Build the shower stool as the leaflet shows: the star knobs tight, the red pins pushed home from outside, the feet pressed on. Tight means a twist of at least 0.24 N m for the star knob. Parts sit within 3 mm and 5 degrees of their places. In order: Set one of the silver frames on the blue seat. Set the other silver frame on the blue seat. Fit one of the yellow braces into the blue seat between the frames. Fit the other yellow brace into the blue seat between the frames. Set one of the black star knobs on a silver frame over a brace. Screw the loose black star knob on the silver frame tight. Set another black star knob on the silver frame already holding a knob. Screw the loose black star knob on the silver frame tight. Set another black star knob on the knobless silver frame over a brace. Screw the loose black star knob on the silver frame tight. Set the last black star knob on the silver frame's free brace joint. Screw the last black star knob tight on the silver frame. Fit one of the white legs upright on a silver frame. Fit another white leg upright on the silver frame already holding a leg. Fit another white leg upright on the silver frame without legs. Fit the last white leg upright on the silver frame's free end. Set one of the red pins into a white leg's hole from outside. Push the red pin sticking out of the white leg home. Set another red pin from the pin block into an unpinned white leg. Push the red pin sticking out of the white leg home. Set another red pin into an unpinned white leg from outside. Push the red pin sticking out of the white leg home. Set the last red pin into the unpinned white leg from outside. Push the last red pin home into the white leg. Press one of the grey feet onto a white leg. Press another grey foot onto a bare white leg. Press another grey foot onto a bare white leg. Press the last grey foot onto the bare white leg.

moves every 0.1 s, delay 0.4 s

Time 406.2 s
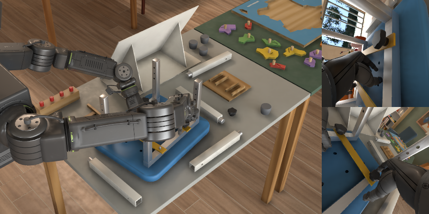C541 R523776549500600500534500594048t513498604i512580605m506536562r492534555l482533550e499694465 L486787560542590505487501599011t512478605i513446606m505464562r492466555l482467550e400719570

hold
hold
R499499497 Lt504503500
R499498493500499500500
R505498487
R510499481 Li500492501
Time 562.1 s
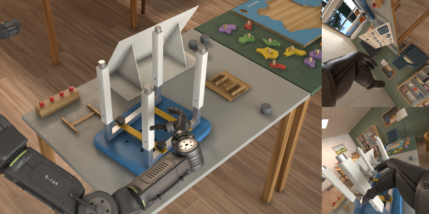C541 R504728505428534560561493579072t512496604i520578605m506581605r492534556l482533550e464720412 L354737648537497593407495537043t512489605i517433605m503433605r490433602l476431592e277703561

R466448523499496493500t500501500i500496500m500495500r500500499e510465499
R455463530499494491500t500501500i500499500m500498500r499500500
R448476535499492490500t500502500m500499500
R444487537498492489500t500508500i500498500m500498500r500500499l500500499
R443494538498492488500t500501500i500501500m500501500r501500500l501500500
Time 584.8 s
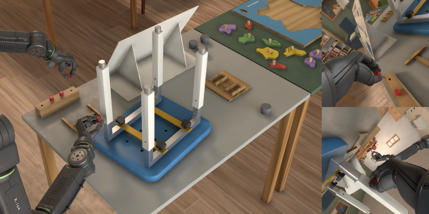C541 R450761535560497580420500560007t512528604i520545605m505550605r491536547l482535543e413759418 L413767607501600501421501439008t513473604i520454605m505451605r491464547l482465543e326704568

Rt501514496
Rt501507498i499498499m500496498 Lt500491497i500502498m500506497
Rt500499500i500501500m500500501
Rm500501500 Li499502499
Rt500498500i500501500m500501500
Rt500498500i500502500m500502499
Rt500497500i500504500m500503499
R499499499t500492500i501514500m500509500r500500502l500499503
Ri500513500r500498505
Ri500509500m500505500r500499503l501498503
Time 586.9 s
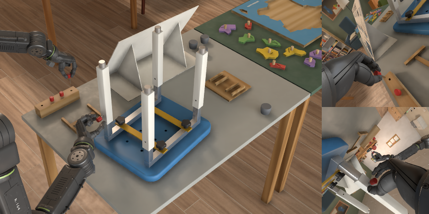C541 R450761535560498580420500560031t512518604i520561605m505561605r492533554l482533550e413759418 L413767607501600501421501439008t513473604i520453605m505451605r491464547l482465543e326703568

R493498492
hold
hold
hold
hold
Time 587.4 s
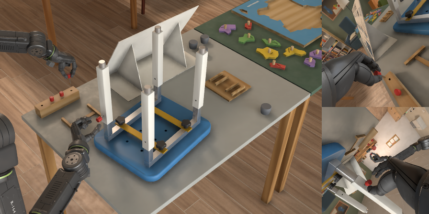C541 R446760531560498580420500560031t512517604i520561605m505561605r492534555l482533550e410758414 L413767606501600501421501439008t513473604i520453605m505451605r491464547l482465543e326703568

Rt506503501i500504500m500501501
Rt526515498i501519500m500510502r500498506l500500501
Rt541532487i502543490m500538500r499508530l500500514
Rt538546472i502549480m499554490r495544545l493521535
Rt515552463i501535480m498553479r494581524l483557529 Lt499492498i500504499
Rt492542469i500518486r495578496l482567507
Rt489522484i500507493m499509493r498539487l489543492
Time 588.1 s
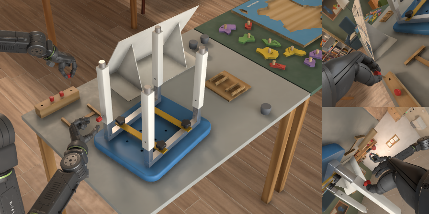C541 R445760530560498580420500560031t516519605i520563605m505562606r492534555l482533550e409757413 L413767607501600501421501439008t513473604i520453605m505451605r491464547l482465543e326704568

Rt493507496i499499502m500498501r500509494l498513492 Li499502499
Rt498494505i494479516m499480512r501492505l500501498
Rt494482510i492451524m500438511r502461513l502485507
Rt485470509i494433517m501419482r505428494l510451504
Rt475463500i498447505m502439463r505432463l515439479
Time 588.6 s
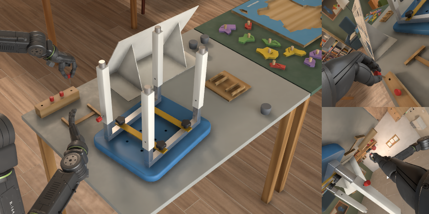C541 R445760530560497580420500560025t551584564i522618584m504626589r485615588l465596579e409757413 L413767607501600501421501439008t513473604i520455605m505451605r491464547l482465543e326704568

Rt477469496m501473466r503461456l512457467
Rt485481495m501495486l507485470
Rt492491496m500498494
Ri500499500m500499495r500500497l501500495
R501500501t498498499i500499500m500500496
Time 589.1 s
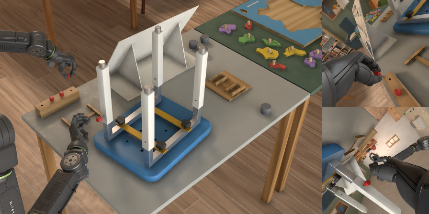C541 R445760530560497580420500560000t535558574i514554608m504542581r490543585l474547581e409757413 L413767607501600501421501439008t512473604i520454605m505451605r491464547l482465543e326704568

R504500504i500498500
R507500507i500496499 Lt501491497
R507500508
R507500508
R506499507
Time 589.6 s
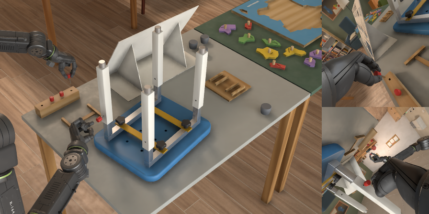C541 R445760530560497580420500560000t518538568i514544606m505536563r492534556l481533551e409757413 L413767607501600501421501439008t512473604i520454605m505451605r491464547l482465543e326704568

R507499508
R508499509
R508500508
R507500507
R505499506
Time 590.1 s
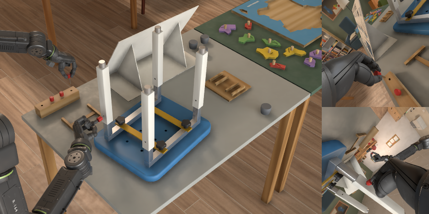C541 R448760533560497580420500560000t518537568i514540605m505537562r492534556l481533550e412758416 L413767606501600501421501439008t513473604i520454605m505451605r491464547l482465543e326704568

R505499505i500501500
hold
Ri500501500
hold
hold
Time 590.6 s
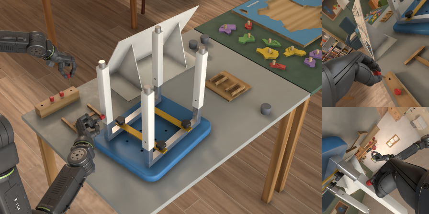C541 R449760536560498580420500560000t518537568i515539604m505537562r492534556l481533550e414759419 L413766606501600501421501439008t513473604i520454605m505451605r491464547l482465543e326704568

R499499496
R495499492
R492500489
R490499488i500501500
R492499491
Ri500501500
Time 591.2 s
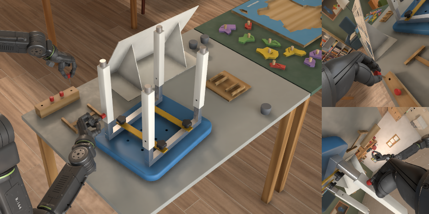C541 R450760537560498580420500560000t518537568i515540604m505537562r492534556l481533550e414759419 L413767606501600501421501439008t513473604i520454605m505451605r491464547l482465543e326704568

Ri499500500
Ri499500500
Ri500501501
Ri500502501
R497499496
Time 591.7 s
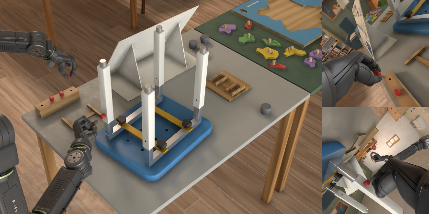C541 R448760533560497580420500560000t518537568i515538604m505537562r492534556l481533550e411758415 L413767606501600501421501439008t513473604i520454605m505451605r491464547l482465543e326703568

R493500490
R489500486
R488500485
R490500488
R494499493
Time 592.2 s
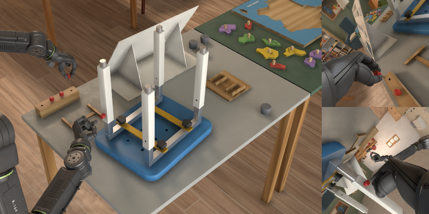C541 R447760532560498580420500560000t518537568i515540605m505537562r492534556l481533550e411758415 L413767607501600501421501439008t513473604i520454605m505451605r491464547l482465543e326704568

hold
hold
hold
Rt500500502i499503501m500500501
Rt499498514i499515503m500500509
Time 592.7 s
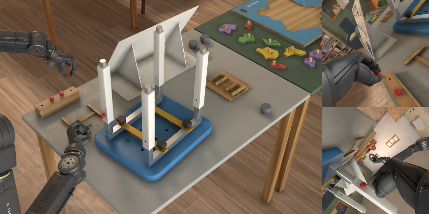C541 R444760527560497580420500560000t518537568i515540605m505537562r492534556l481533550e406757411 L413767606501600501421501439008t513473604i520454605m505451605r491464547l482465543e326704568

Rt497484531i501532503m499509527
Rt496464533i504541500m499533539l501500500
Rt496456520i504536496m500550531
Ri505522496m501543515
Rt499483499m501524502
hold
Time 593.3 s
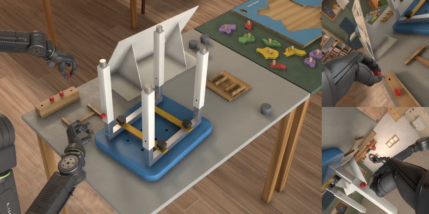C541 R444760527560497580420500560007t516530591i514560608m504540582r492534556l481533550e406757410 L413767607501600501421501439008t513473604i520454605m505451605r491464547l482465543e326704568

hold
hold
Rt500510501i500494501m501494500 L495495505
Rt500511501i500489501m501489500 L490491511
Rt500512501i500487501m500488500 L482485520
Rt500512500i500489500m500488500 L477482525
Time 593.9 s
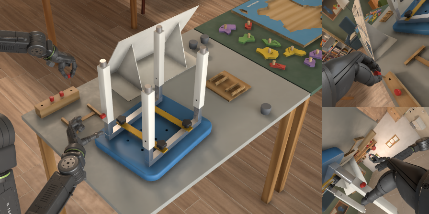C541 R444760527560497580420500560081t513490603i520589604m505589605r492534556l482533550e406757410 L413767607501600501421501439008t513473604i520454605m505451605r491464547l482465543e326704568

Rt500504500i500498500m500496500 L474480528
Rt500506500i500499500m500497500r500500499l500500499 L475481527
Rt500502500i500499500m500498500r500499500l501500500 L479484522
Rt500504500i500497500m500495500r500500501 L484487516
Rr500500501 L491492509
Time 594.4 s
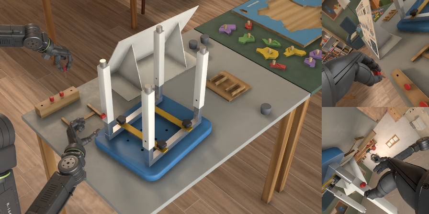C541 R444760528560497580420500560056t513506605i520573606m505574605r492534556l482533550e406757411 L407762613501600501421501439008t513473604i520454605m505451605r491464547l482465543e322702569

Ri500497500
Ri500497500
Rt500504500i500499500m500497500r500500499l500500499
Rt499500500m500499500l499500500
Rt500499500i500499500
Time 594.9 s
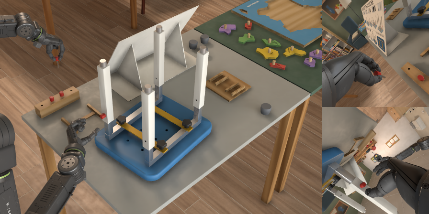C541 R443760528560497580420500560049t513510605i520572606m505570605r492534556l483533550e406757410 L400757621501600501421501439008t513473604i520454605m505451605r491464547l482465543e318700570

Rm500501500
R496500503500499502500l501500500
R491501509501497507500
R484502518501494512500
R476503527501491518500
R467503536500488523500
R458503543498485527500e513510536
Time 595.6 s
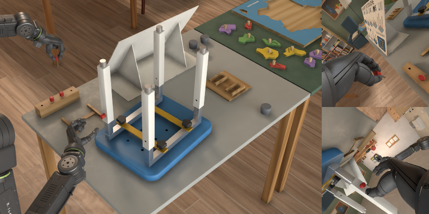C541 R443760528560498580420499560046t513510605i520569606m505568605r492534555l482533550e406757411 L400757622501600501421501439008t513473604i520454605m505451605r491464547l482465543e318699570

R449501548496482531500
R439499552493479534500
R431497552489476535500e520505555
R424496551484474535500e523501560
R420497546478473534500e525496564
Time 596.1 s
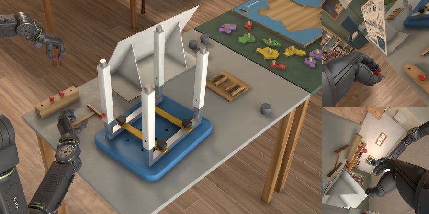C541 R430762542545515588416474547046t513510605i520569606m505569605r492534555l482533550e410760420 L400757622501600501421501439008t513473604i520454605m505451605r491464547l482465543e318700570

R419498540473474531500e524490567
R421501533468476526500e525485568
R427505526463479521500e525478568
R438510520460484515500e524473568
R451515515457490509500e522467565
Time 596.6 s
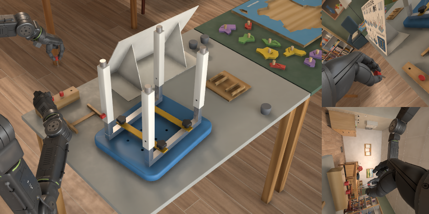C541 R398763564498546589425440529046t513510605i520569606m505569605r492534555l482533550e417762443 L400757622501600501421501439008t513473604i520454605m505451605r491464547l482465543e318699570

R467519513457498503500e521462561
R484521513458505498500e519458557
R501521515462513494500e517455552
R516519517466519490500e515453547
R528515520472524488500e512453541
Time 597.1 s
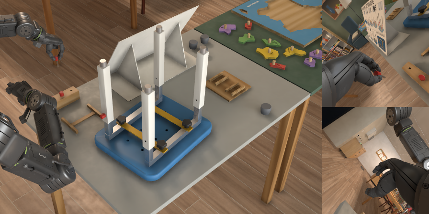C541 R369768573465580548432442546046t513510605i520569606m505569605r492534555l482533550e426753470 L400757622501600501421501439008t513473604i520454605m505451605r491464547l482465543e317699570

R537509523478527488500e510454536
R543504524484529488500e508457530
R546498524489528489500e505461525
R544494522494526490500e504465520
R540491519497523491500e502470516
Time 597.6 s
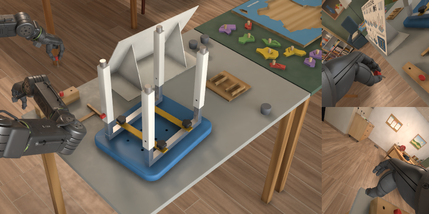C541 R372777579480598508443482580046t513510605i520569606m505569605r492534555l482533550e433735492 L400757622501600501421501439008t513473604i520454605m505451605r491464547l482465543e317699570

R534491516499519493500e501477512
R525492511500514495500e500484508
R515494506501508497500e500490505
R507496502501504498500
hold
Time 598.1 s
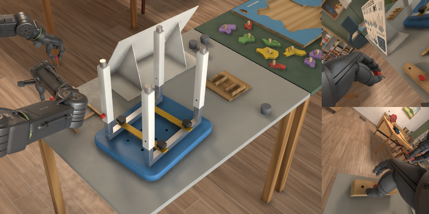C541 R391776589496600499477500597046t513510605i520569606m505569605r492534555l482533550e436719502 L400757622501600501421501439008t513473604i520454605m505451605r491464547l482465543e317699570

L500499498
hold
hold
R500504499t500504500i500496500m500496500
R500508499t500505500i500495500m500495500
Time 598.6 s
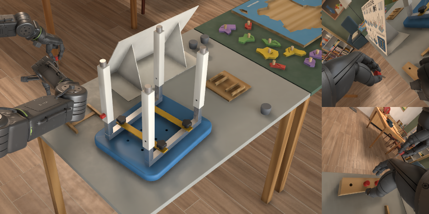C541 R396775591500600500487500599046t513510605i520569606m505569605r492534555l482533550e436714504 L400757622501600501421501439008t513473604i520454605m505451605r491464547l482465543e317699570

R500512499i500495500m500495500
R499513498500499500500t500504500i500494500m500495500
R499514498t500504500i500493500m500495500
R500513498t500504500i500493500m500495500
R500512498t500505500i500493500m500495500
R501509499t500505500i500493500m500495500
